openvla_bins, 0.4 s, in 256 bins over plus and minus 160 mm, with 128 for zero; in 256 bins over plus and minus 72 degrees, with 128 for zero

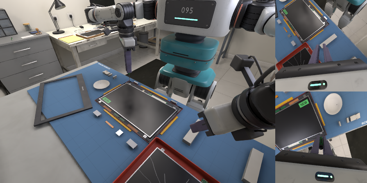R -46 -113 704, 2 79 61, -26 -58 77, 13. L 174 101 393, -12 40 91, 96 -19 21, 16. Base. Camera 443, -2 -79 -61

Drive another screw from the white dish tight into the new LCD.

129 128 127 127 61 76 0 128 128 128 128 128 128 33 128 128 128
